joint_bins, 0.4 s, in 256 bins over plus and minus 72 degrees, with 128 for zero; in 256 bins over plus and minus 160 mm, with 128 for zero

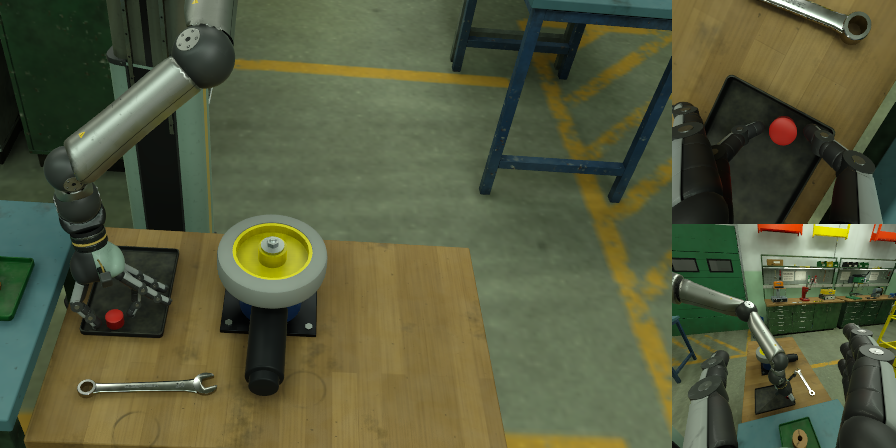R joints 48 48 -23 96 -65 42 139, 559 -125 552, 2 100 -7, 100 -1 8, 126, tips 0 -75 145, 23 74 147, 0 74 147, -23 74 147. L joints 70 17 -112 67 -61 -28 -91, 589 186 27, 24 26 -94, 59 -80 -7, 45, tips 0 32 145, 23 -97 134, 0 -31 146, -23 -101 131. Torso joints 893. Camera 1364 672 1108, -72 -9 -69, -21 97 9

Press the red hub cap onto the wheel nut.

128 128 128 128 128 128 128 255 128 128 128 128 128 128 128 128 128 128 128 128 128 128 128 128 128 128 128 62 128 122 128 128 128 128 128 133 128 128 128 128 128
